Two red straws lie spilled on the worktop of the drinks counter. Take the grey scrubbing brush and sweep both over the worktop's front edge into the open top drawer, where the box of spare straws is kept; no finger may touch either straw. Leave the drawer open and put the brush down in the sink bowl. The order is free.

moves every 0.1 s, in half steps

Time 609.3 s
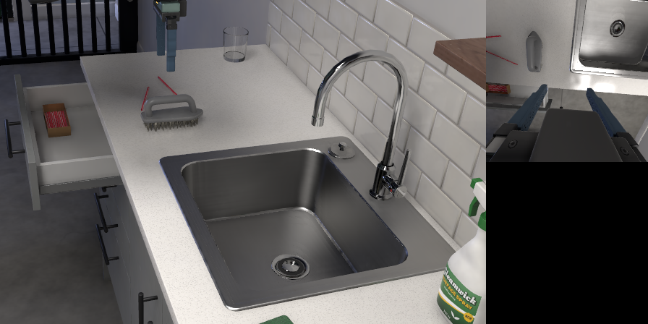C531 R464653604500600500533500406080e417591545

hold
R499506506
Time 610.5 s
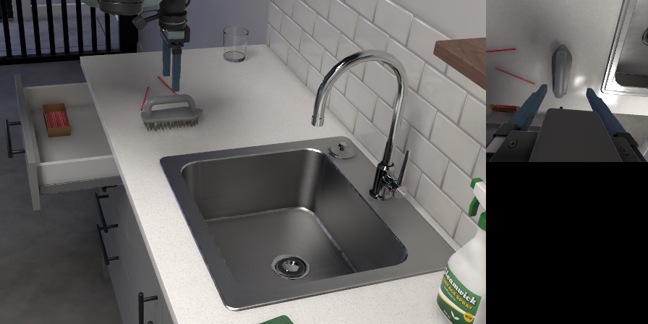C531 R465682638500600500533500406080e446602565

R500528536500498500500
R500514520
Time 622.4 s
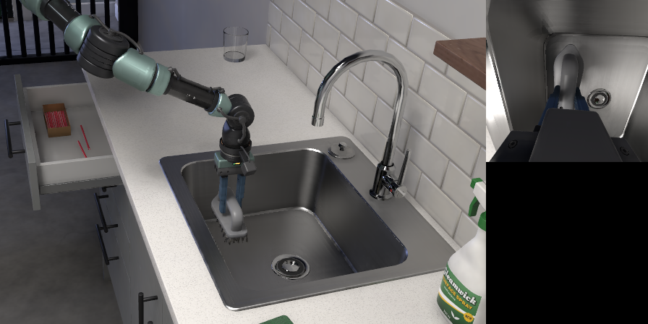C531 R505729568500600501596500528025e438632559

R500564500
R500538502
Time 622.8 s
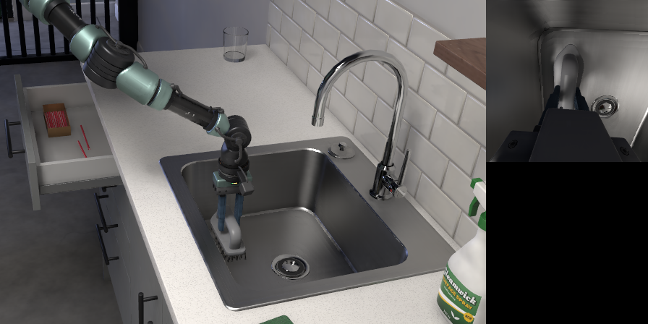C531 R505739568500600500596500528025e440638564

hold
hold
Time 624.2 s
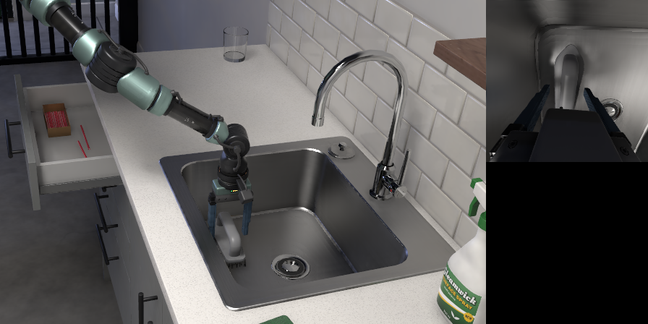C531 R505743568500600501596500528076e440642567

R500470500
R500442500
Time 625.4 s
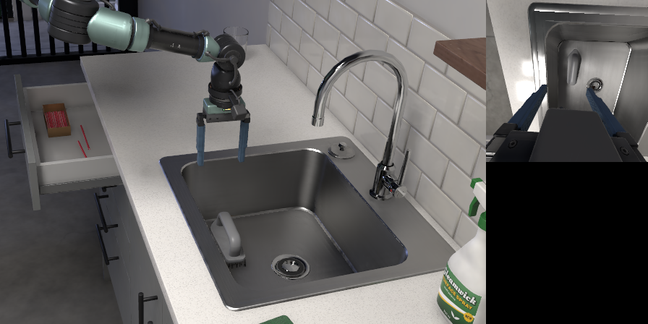C531 R498693566500600500596500528080e427610547

hold
hold
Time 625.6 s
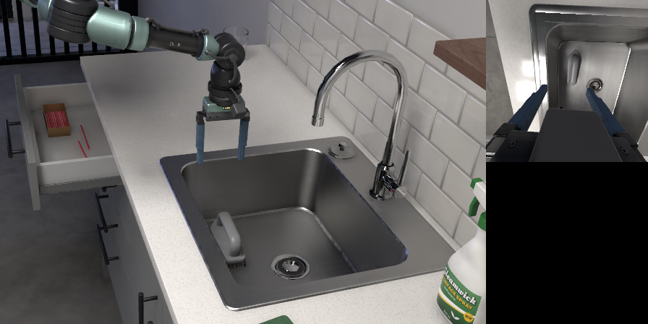C531 R498692566500600500596500528080e427609547

hold
hold
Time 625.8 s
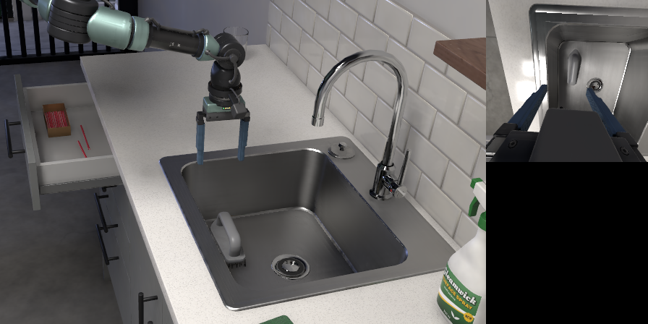C531 R498692566500600500596500528080e427609547

hold
hold
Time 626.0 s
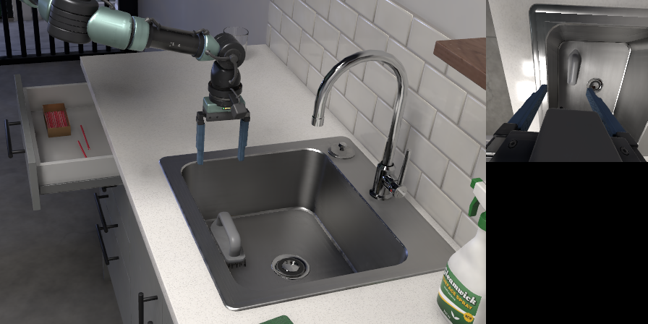C531 R498692566500600500596500528080e427609547

hold
hold
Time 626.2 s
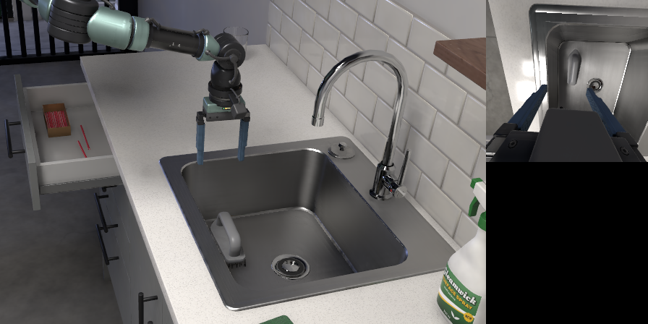C531 R498692566500600500596500528080e427609547

done
